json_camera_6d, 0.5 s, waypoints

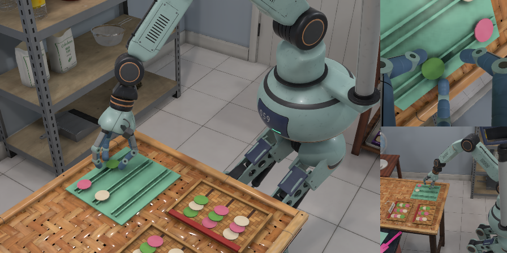R -212 91 1254, -25 93 28, -96 -26 3, 51, tips 0 -34 146, 29 17 146, -29 17 147. Base. Camera 853, 0 -81 -58
{"arm": {"position": [-0.212, 0.091, 1.254], "rotation": [-0.097, 0.263, -0.960, -0.965, -0.263, 0.026], "gripper": 0.051, "thumb": [0.000, -0.034, 0.146], "index": [0.029, 0.017, 0.146], "middle": [-0.029, 0.017, 0.147]}, "base": [0.000, 0.000, 0.000]}

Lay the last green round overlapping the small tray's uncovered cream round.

{"arm": {"position": [-0.211, 0.095, 1.258], "rotation": [-0.097, 0.263, -0.960, -0.964, -0.264, 0.025], "gripper": 0.042, "thumb": [0.000, -0.029, 0.146], "index": [0.025, 0.015, 0.146], "middle": [-0.025, 0.014, 0.146]}, "base": [0.000, 0.000, 0.000]}
